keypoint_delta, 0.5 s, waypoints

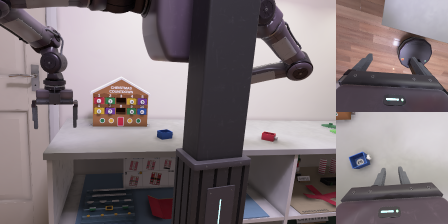R 142 284 1191, -10 86 51, 97 -4 26, 35. L -369 240 862, 0 100 0, 93 0 36, 110. Base. Camera 372, 1 20 98, 100 -6 0

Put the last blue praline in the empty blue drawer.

R632514501528532367521537386 L500500501500500499500500499 B500500500
